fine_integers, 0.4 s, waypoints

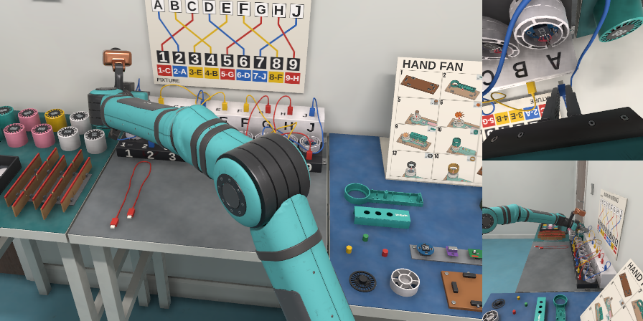R 1102 25 919, 74 -56 -37, 61 80 0, 13. Base. Camera -111 387 1607, 70 -39 -59, -49 -87 0
110245,2460,91928,6321,18660,-4271,1285,0,0,0

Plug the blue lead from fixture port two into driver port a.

110242,2513,90341,6308,18674,-4299,0,-7,0,-1
